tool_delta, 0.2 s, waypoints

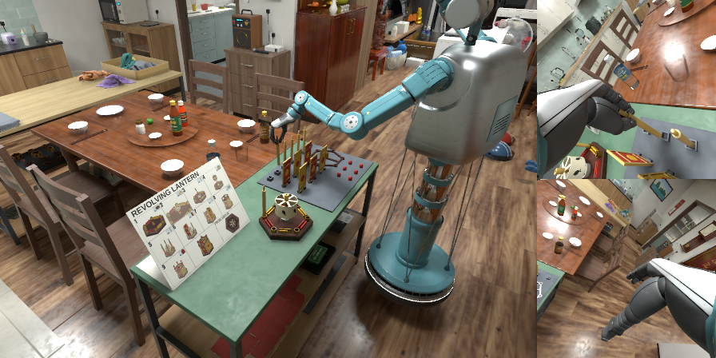R 586 236 1747, 0 100 0, -62 0 78, 96, tips 15 -12 123, 21 106 124, 4 106 125. L 44 729 1419, -4 100 -1, 97 4 23, 5, tips 15 -40 124, 22 -62 127, 4 -58 126. Base. Camera 927, 0 55 83, 100 0 0

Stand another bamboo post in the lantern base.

L479492452500500500495t499493497i499505499m500504499 B500500500
